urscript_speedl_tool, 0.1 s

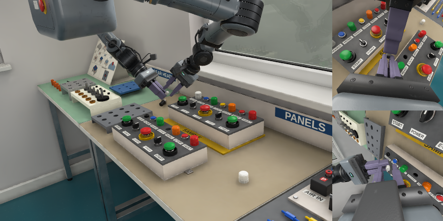R -26 412 1239, -63 71 31, 63 71 -32, 27. L -56 436 1254, 63 70 -32, -45 0 -89, 8. Base. Camera 601, -4 37 93, 100 10 0

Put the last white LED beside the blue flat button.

speedl(in_tool([0.000, 0.000, 0.023, 0.00, 0.00, 0.00]), a=5) # right
rq_move(254) # right
speedl(in_tool([0.000, 0.000, 0.000, 0.00, 0.00, 0.00]), a=5) # left
rq_move(254) # left
set_base([0.000, 0.000, 0.00])
